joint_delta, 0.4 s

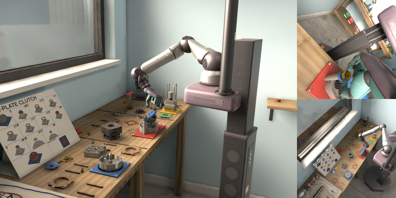R joints 39 80 63 95 128 -90 21, 405 18 105, -8 22 -97, -95 -32 1, 12, tips 18 27 106, 18 65 107, 6 45 63, -10 43 56, -22 41 51. Torso joints 814. Base. Camera -512 1399 618, 55 -79 -26, -82 -57 1

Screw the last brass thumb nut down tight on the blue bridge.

R687501506588621787864488t501511496i502488495m500500500r500500500l500500500 B500500500
